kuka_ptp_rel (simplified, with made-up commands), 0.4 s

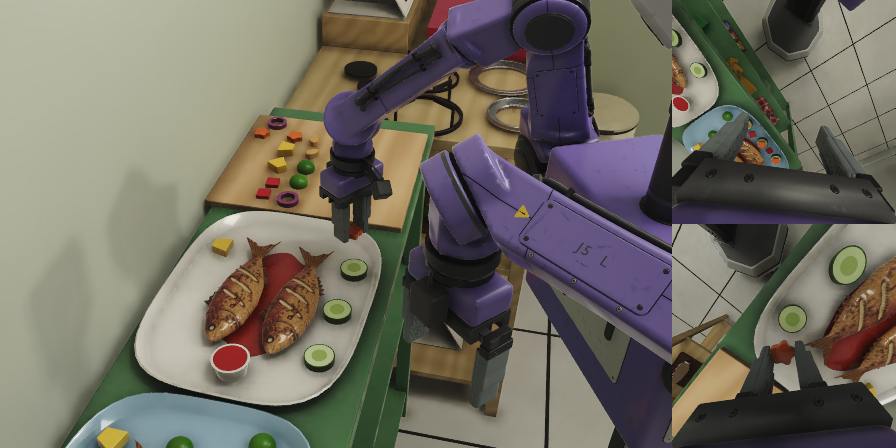R joints 167 -16 -23 132 41 -52 35, 362 -337 72, 0 -1 -100, 88 47 0, 31. L joints 155 41 62 111 -4 -114 119, 369 140 266, 0 0 -100, -37 93 0, 94. Torso joints 770. Base. Camera 589 638 844, -16 -78 -61, -98 21 0

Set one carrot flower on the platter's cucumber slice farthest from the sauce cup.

R: PTP_REL {A1 -2.54, A2 4.12, A3 6.02, A4 1.57, A5 -4.97, A6 9.32, A7 3.88}
R: GRIP(30.2)
L: PTP_REL {A1 0.13, A2 0.15, A3 -0.03, A4 0.03, A5 0.11, A6 -0.14, A7 0.01}
